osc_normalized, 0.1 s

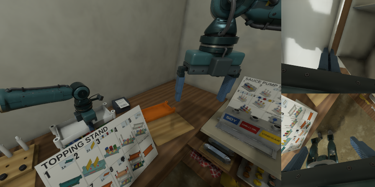R 383 -163 1264, 0 0 -100, 0 -100 0, 110. L 501 248 1004, 0 1 -100, -73 -69 0, 3. Base. Camera 120 0 1431, 86 1 -51, 1 -100 0

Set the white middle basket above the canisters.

[0.000, 0.000, 0.000, 0.000, 0.000, 0.000, -1.00, 0.004, 0.001, -0.037, 0.000, 0.000, 0.000, 1.00, 0.000, 0.000, 0.000]
